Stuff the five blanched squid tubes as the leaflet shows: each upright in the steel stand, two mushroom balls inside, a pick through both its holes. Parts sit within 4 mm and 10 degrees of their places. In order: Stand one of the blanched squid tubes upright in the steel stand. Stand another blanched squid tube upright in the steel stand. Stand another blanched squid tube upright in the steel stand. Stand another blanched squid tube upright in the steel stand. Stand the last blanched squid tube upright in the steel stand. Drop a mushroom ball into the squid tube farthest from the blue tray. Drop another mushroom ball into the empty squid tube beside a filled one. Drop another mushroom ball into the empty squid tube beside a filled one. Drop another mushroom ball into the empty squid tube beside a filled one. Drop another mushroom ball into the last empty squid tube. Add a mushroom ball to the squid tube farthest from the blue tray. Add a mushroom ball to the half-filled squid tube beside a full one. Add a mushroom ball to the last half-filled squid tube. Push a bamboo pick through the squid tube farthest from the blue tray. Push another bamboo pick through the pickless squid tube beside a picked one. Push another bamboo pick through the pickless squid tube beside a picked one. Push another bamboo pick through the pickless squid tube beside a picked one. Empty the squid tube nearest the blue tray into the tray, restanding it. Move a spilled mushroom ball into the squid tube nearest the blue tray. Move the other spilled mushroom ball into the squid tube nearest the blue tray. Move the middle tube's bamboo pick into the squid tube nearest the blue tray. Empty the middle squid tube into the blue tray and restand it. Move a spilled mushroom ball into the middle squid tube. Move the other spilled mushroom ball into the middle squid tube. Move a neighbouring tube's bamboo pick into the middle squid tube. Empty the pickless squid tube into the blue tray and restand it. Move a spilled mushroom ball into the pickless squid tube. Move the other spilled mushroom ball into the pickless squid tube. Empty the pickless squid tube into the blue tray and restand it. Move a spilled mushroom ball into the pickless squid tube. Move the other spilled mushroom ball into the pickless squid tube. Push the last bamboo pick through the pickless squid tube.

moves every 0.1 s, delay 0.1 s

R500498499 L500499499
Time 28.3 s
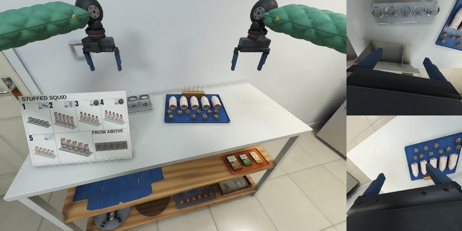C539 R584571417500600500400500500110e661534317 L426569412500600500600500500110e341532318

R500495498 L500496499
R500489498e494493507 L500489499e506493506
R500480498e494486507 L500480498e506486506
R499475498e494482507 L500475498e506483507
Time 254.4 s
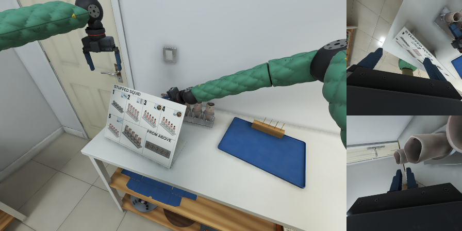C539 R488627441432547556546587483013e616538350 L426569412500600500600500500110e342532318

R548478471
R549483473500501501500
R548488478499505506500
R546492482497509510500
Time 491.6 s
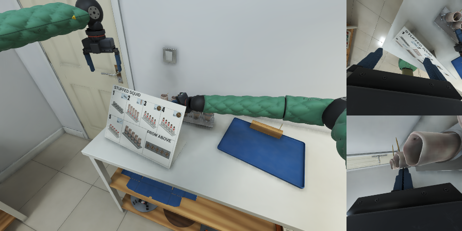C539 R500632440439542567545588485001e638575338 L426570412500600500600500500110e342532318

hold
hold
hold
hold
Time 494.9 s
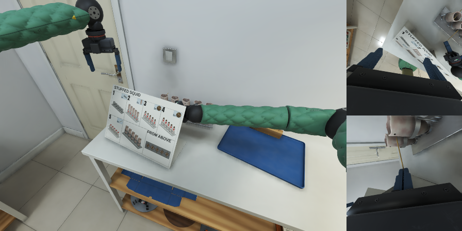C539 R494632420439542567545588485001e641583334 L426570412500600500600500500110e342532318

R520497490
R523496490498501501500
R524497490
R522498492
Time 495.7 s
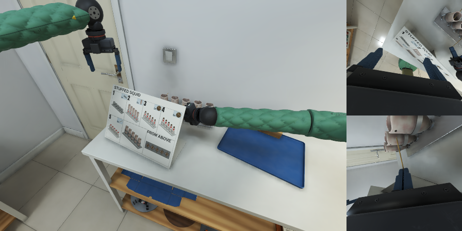C539 R508631414439543566544588483001e653580324 L426570412500600500600500500110e342532318

R503499499
hold
hold
hold
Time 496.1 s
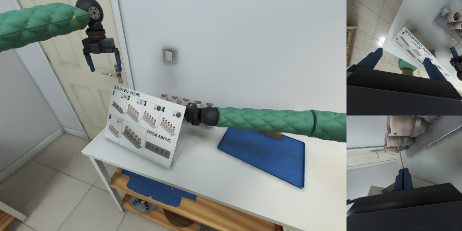C539 R510631414439543566544588483001e654580324 L426570412500600500600500500110e342532318

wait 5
R501498499499499500500
R502497500
R502497501499498500500
R502498501
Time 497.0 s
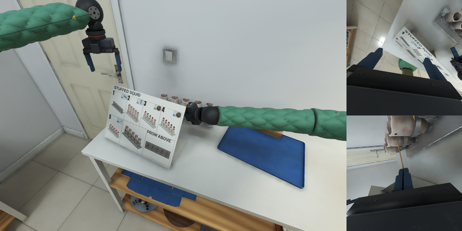C539 R510631414438544565544588482001e655578324 L426570412500600500600500500110e342532318

R502499502
R502499502
R501498502
R501498501
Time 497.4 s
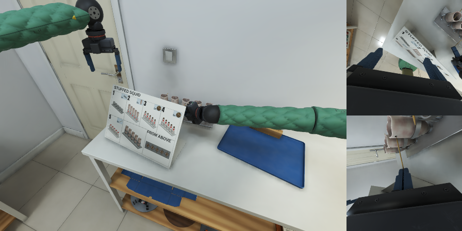C539 R510631416437544564544588482001e655577324 L426570412500600500600500500110e342532318

hold
hold
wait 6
R501499502
R502499504
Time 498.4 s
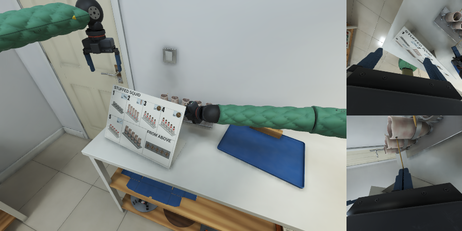C539 R510631416437544564544588482001e655576324 L426570412500600500600500500110e342532318

R503498507
R504498508e495495506
R504499508e495495506
R504500508e493496507
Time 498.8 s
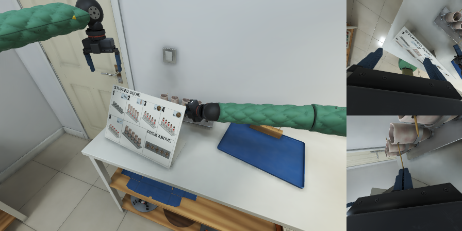C539 R512631420437544564544588482001e654575325 L426570412500600500600500500110e342532318

R504499509e493497507
R503498508e493497507
R503498507e493497507
R503498507e494498506
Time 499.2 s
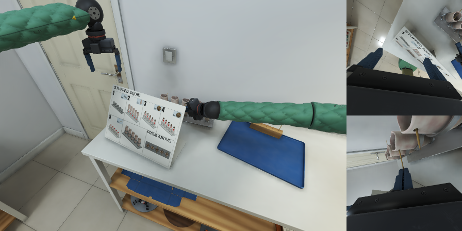C539 R513631424437544564544588482001e653574326 L426570412500600500600500500110e342532318

R504499508e493497507
R504499508e493496507
R504499508e493496507
R504499508e493497507
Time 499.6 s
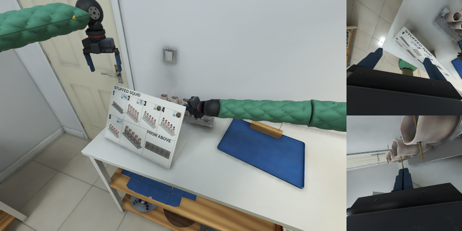C539 R514631427437544564544588482001e653572327 L426570412500600500600500500110e342532318

R504499508e493497507
R503498507e493496507
R502498504e494496506
R502499501501500500513e495498505
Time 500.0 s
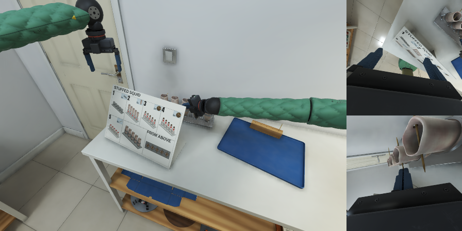C539 R515631431437544564544588482001e652571328 L426570412500600500600500500110e342532318

Re494501505
hold
hold
R500499499
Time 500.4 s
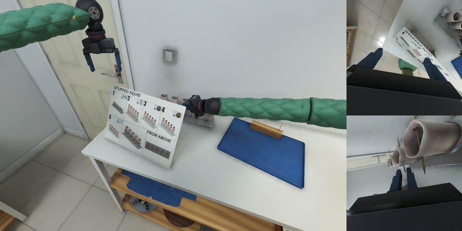C539 R516631431437544564544588483014e652570328 L426570412500600500600500500110e342532318

hold
hold
hold
hold
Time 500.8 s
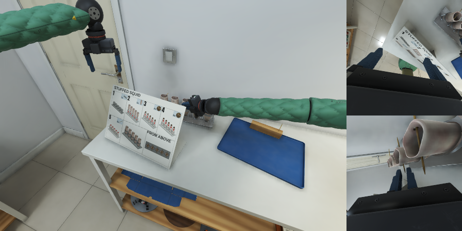C539 R516631431437544564544588483014e651571328 L426571412500600500600500500110e342532318

hold
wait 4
R508493491
R515487484500500500505
R513481486499501496500
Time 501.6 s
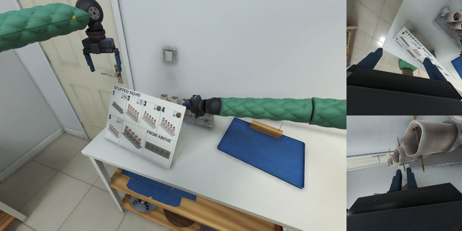C539 R518630429437544564544588483014e653570327 L426571412500600500600500500110e342532318

R503480494499501491510
R496481503499502485500
R493488507499503482504
R490490509499503481500
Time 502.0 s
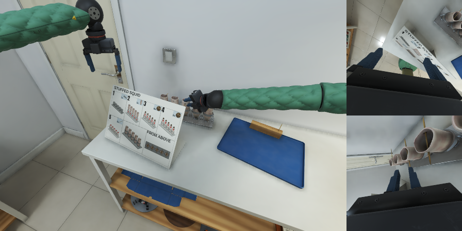C539 R519623428446553565556580481028e652555329 L426570412500600500600500500110e341532318

R490491509499503481505
R491490509499503480500
R491491509499503480504
R490492510499503480500
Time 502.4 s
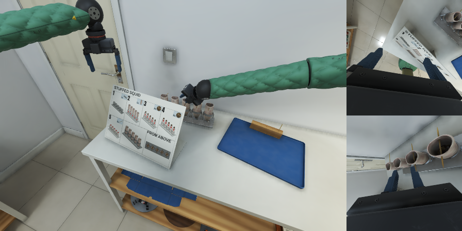C539 R516620432463565566573565478033e639536337 L426571412500600500600500500110e342532318

R490495510498504481505
R490497510498504481500
R490499511499503481505
R490501511499503481500e442485520
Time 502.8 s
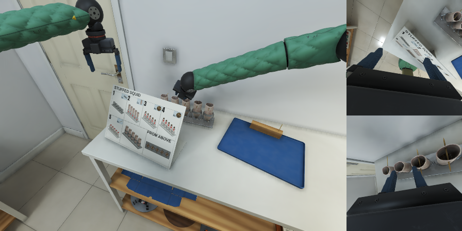C539 R511618438488574566588538472047e620522346 L426571412500600500600500500110e342532318

R490502510499503481504e446495519
R490503509499503481500e449506519
R492506509499503481505e454515518
R491507509500503485500e457516516
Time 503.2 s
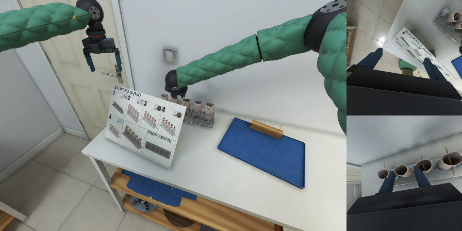C539 R507620442512575565594513468056e601516352 L426570412500600500600500500110e342532318

R491508508500502490500
R494503505500501495500
R499500501
hold
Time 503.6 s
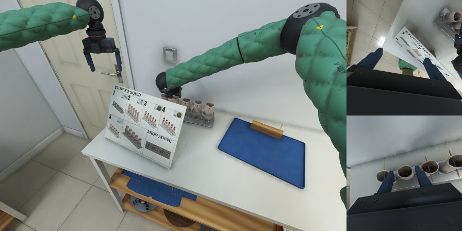C539 R503623445523573564594500466056e589519355 L427570412500600500600500500110e343532318

hold
hold
hold
hold
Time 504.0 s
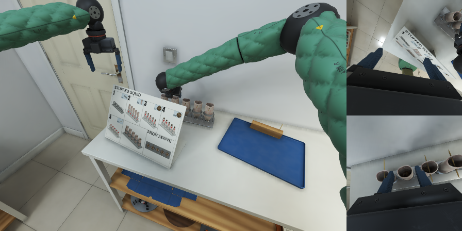C539 R503623445523573564594500466056e588519356 L427570412500600500600500500110e342532318

hold
hold
R502506500
R502513501
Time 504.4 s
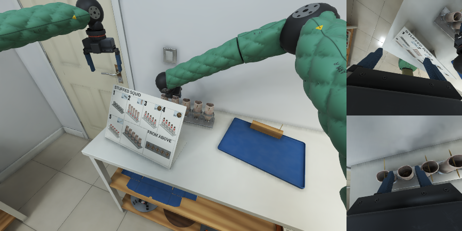C539 R503623445523573564594500466056e588519356 L427570412500600500600500500110e343532318

R502516501e496528508
R501513501e503533507
R502513500e500531507
R502511500
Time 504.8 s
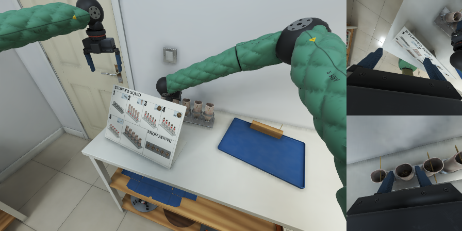C539 R504630446523573564594500466056e589527357 L427570412500600500600500500110e343532318

R502510500
R501509500
R501506500
R501502499
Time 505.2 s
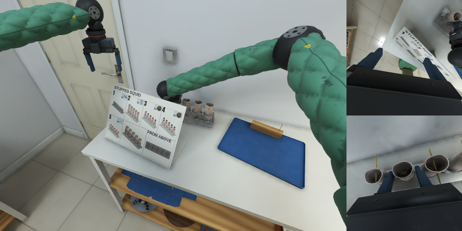C539 R504635447523573564594500466056e589531358 L427570412500600500600500500110e342532318

hold
R501499499500500500486
hold
hold
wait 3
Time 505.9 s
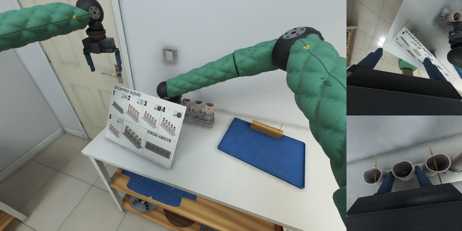C539 R504635447523573564594500466056e589532358 L427570412500600500600500500110e342532318

hold
hold
hold
hold
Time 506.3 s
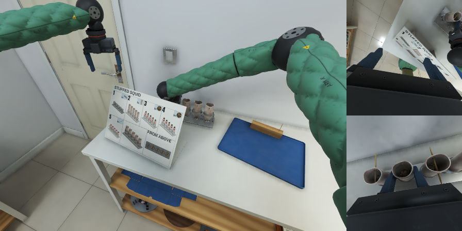C539 R504635447523573564594500466045e589532358 L427570412500600500600500500110e342532318

hold
hold
hold
hold
hold
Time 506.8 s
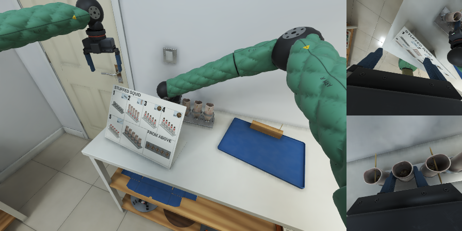C539 R504635447523573564594500466045e589532358 L427570412500600500600500500110e342532318

hold
hold
hold
R501494498500500500490
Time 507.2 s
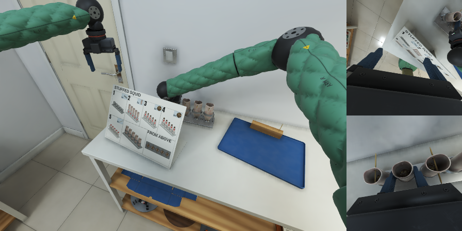C539 R504635447523573564594500466045e589532358 L427570412500600500600500500110e342532318

R501490498
R501485498
R501483498500500500490
R501479499500500500490
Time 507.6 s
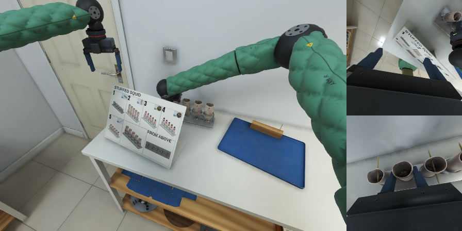C539 R504631447523573564594500466044e590530358 L427570412500600500600500500110e342532318

R501478499501500500490
R501478499
R501479499e495495500
R501479499e494494500
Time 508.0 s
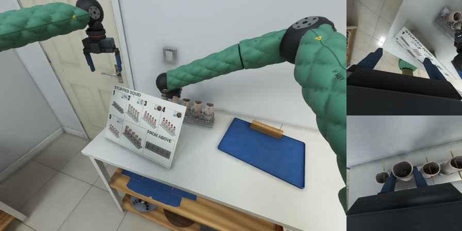C539 R504624447523573564594500466044e591526357 L427570412500600500600500500110e342532318

R501477499
R501475498
R501471499
R500466499
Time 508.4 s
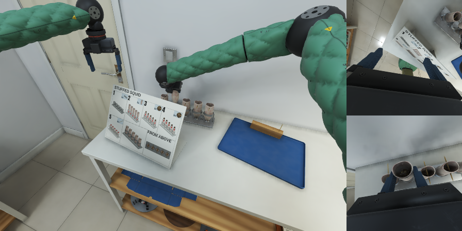C539 R504615447523573564594500466044e592520355 L427570412500600500600500500110e342532318

R503464497499500500500e499489497
R515469487498500500500e511487493
R528478476497500501500e526490489
R539488467493500503500e539496486
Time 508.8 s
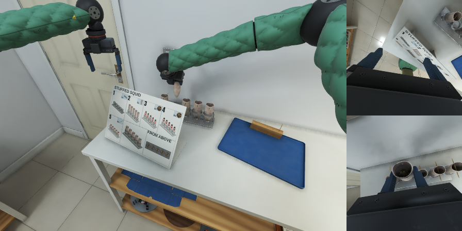C539 R506602445523574563594499466044e597513351 L427571412500600500600500500110e343532318

R544496462488500505500e545501484
R545501461486500505500e546506483
R544505460485501505500e545510482
R544508459484501506500e544513481
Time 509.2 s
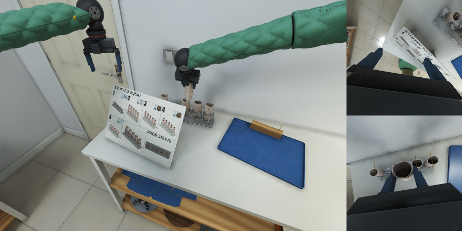C539 R522600430518583553594500467044e617510343 L427570412500600500600500500110e342532318

R544510459483500506500e545515479
R543513460483500506500e541518480
R543515460484500505500e540520479
R543518459484500505500e539522478
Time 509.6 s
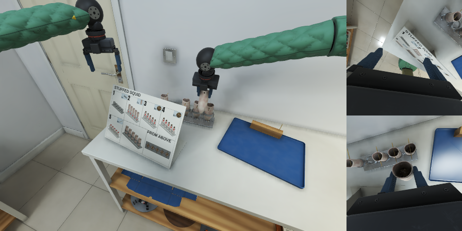C539 R540604414511594532594500466044e637513332 L426570412500600500600500500110e342532318

R543520460484500506500e535522478
R542523461483500506500
R541525461483500506500
R539526462484500505500
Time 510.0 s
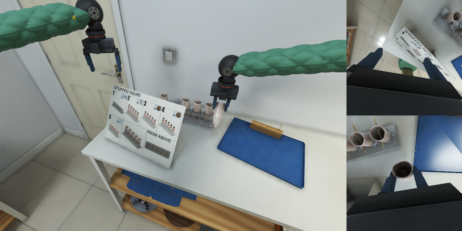C539 R557612398503599510594500466044e654521320 L426570412500600500600500500110e341532318

R539527463484500505500e525525480
R538529463484500505500e522524481
R536529465485500506500e519524482
R536531465485500505500e517524483
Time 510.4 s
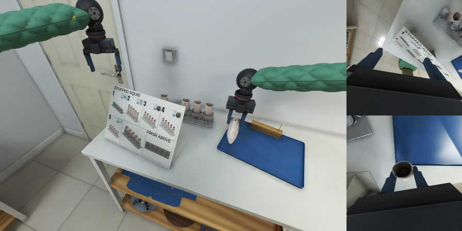C539 R575626381494599484594500467044e667531309 L426570412500600500600500500110e341532318

R535531466486501505500e514523485
R531530470489500503500
R527528474492500502500
R515522485491500503500
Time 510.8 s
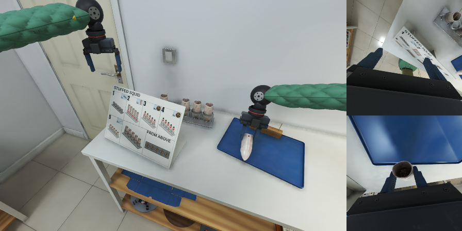C539 R588638369488594468594500466044e675540299 L426570412500600500600500500110e341532319

R505517495488500505500
R499513500485500505500e483510528
R499512501485500505500
R499510501485500505500
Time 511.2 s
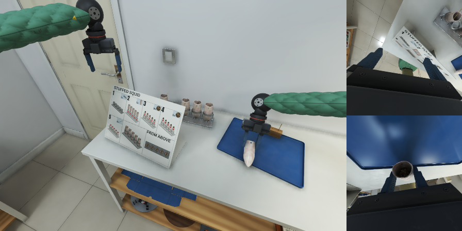C539 R592646366483587453594500466044e674546302 L426570413500600500600500500110e341532319

R500509500486500505500
R500507500486500505500
R501505500488500505500e484513522
R500504500489500504500e484511521
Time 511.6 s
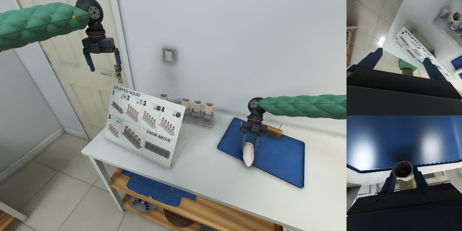C539 R592651366476571434594500466044e670551309 L426570412500600500600500500110e341532318

R500502501491500503500e484512521
R499501501491500503500
R500499501492500503500
R500499499493500502500
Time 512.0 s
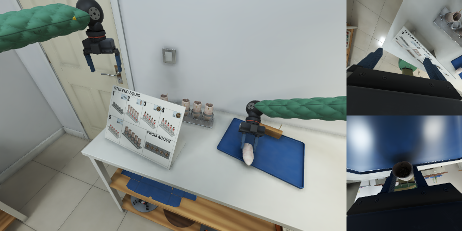C539 R592653367473562426594500466044e666555314 L426571412500600500600500500110e341532318

R500496499493500502500
R501495500494500502500
R500496500494500502500
R500496500495500502500e488506514
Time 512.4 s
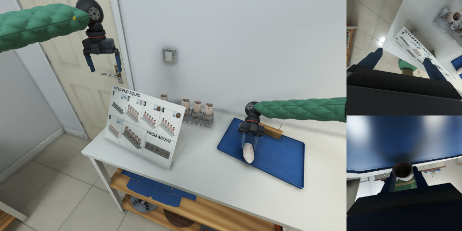C539 R593653367471553420594500466044e664557316 L426571412500600500600500500110e341532318

R500496500495500502500
hold
hold
hold
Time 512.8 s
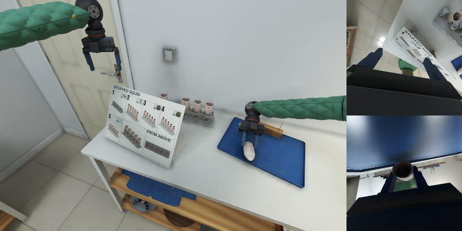C539 R593651367470547417594500466044e662557318 L426569412500600500600500500110e341532318

hold
hold
hold
R498498499
hold
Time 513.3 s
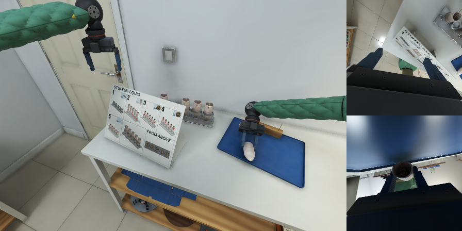C539 R593651367470547417594500466044e662557318 L426570412500600500600500500110e341532318

R499498499
hold
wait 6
R500497499498500500500
R500495500497500501500
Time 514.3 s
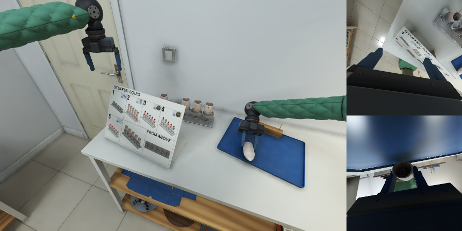C539 R592651367470547417594500466044e662557318 L426570412500600500600500500110e341532318

R500494500497500501500
R500494500497500501500
R500495499497500501500
R499496499497500501500
